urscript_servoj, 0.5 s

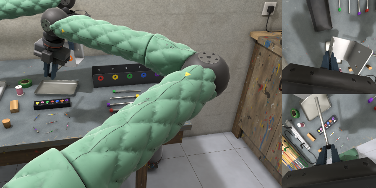R joints 99 21 -85 111 -79 78 -104, 627 154 956, -1 28 -96, 25 -93 -28, 15. L joints 101 43 -90 88 98 -94 -29, 874 252 960, 2 -5 -100, -96 -26 0, 3. Torso joints 483. Camera 5 -512 1402, 77 37 -52, 45 -89 3
servoj([1.7307, 0.3738, -1.4893, 1.9321, -1.3851, 1.3587, -1.8208]) # right
rq_move(221) # right
servoj([1.7578, 0.7538, -1.5763, 1.5356, 1.7191, -1.6401, -0.5145]) # left
rq_move(248) # left
set_torso([0.483])

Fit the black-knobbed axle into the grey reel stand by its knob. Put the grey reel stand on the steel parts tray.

servoj([1.7303, 0.3693, -1.4907, 1.9199, -1.3923, 1.3591, -1.8291]) # right
rq_move(255) # right
servoj([1.7581, 0.7528, -1.5746, 1.5319, 1.7258, -1.6444, -0.5161]) # left
rq_move(254) # left
